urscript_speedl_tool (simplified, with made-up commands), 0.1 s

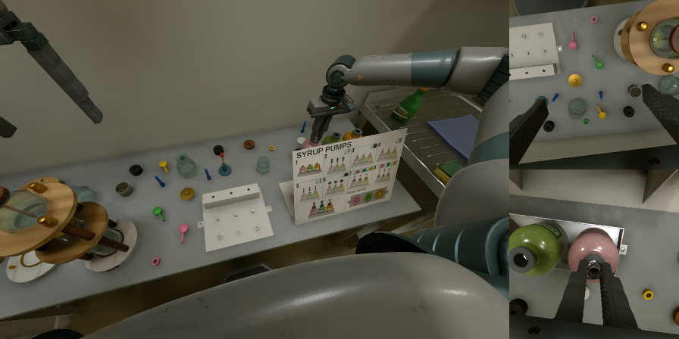R 254 526 533, 0 100 0, -98 0 -21, 17. L -354 208 247, 0 100 0, -97 0 -26, 128. Base. Head -15 55. Camera 1489, 0 82 57, 100 0 0

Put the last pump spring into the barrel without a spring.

right: speedl(in_tool([-0.001, 0.001, -0.024, 0.00, 0.00, 0.00]), a=5)
right: rq_move(230)
left: speedl(in_tool([0.000, 0.000, 0.000, 0.00, 0.00, 0.00]), a=5)
left: rq_move(0)
set_base([0.000, 0.000, 0.00])
set_head([0.00, 0.00])
